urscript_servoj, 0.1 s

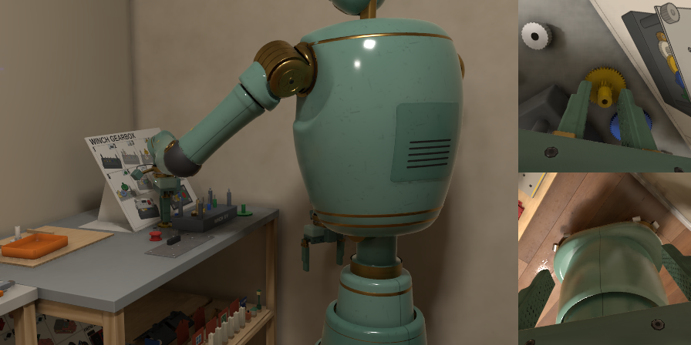R joints 4 2 -42 90 34 -107 76, 283 -39 683, 0 0 -100, 0 -100 0, 110. L joints 37 37 -27 77 82 -115 -45, 499 374 829, 0 0 -100, 99 -11 0, 28. Torso joints 363. Base. Camera -1011 868 1202, 87 -47 -15, -47 -88 0
servoj([0.0782, 0.0339, -0.7410, 1.5754, 0.6019, -1.8625, 1.3332]) # right
rq_move(0) # right
servoj([0.6470, 0.6458, -0.4728, 1.3523, 1.4389, -2.0150, -0.7839]) # left
rq_move(190) # left
set_torso([0.363])
set_base([0.000, 0.000, 0.0000])

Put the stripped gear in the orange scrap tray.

servoj([0.6469, 0.6508, -0.4716, 1.3608, 1.4480, -2.0234, -0.7766]) # left
set_base([0.000, 0.000, -0.0002])
